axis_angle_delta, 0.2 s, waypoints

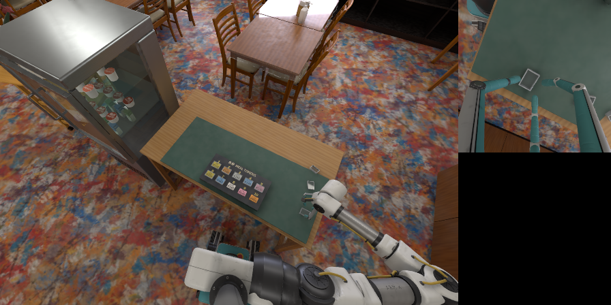R 385 -346 52, 0 0 -100, 96 -28 0, 48, tips 0 -43 200, 21 12 200, -21 13 200. Base. Camera 47 4 1127, 47 11 -88, 23 -97 -1

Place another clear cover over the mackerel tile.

position: 0.0 0.0 -0.3; rotation: -0.62 -0.78 0.12 0.1; gripper: 4.8; thumb: 0.0 0.0 0.0; index: 0.0 0.1 0.0; middle: 0.0 -0.1 0.0
base: 0.0 0.0 0.0
